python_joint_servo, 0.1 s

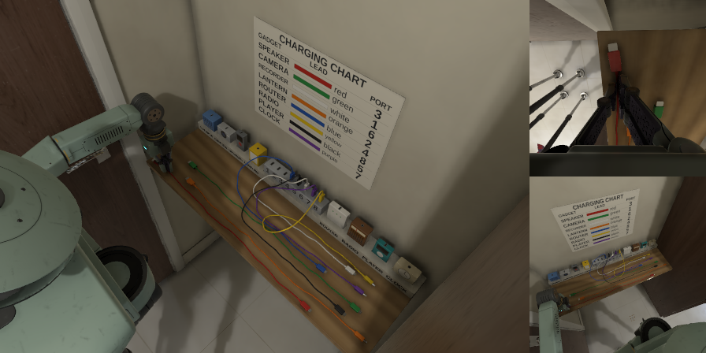R joints -104 106 88 105 74 88 -91, 539 374 19, 0 0 -100, 100 0 0, 3. Torso joints 611. Base. Camera 232 -410 960, 43 44 -79, 73 -69 1
arm.servo_j([-1.808, 1.849, 1.539, 1.825, 1.299, 1.534, -1.591])
arm.gripper.move(0.003)
torso.move(0.611)
base.move(0.000, 0.000, 0.000)

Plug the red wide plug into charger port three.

arm.servo_j([-1.808, 1.849, 1.539, 1.825, 1.299, 1.533, -1.592])
arm.gripper.move(0.000)
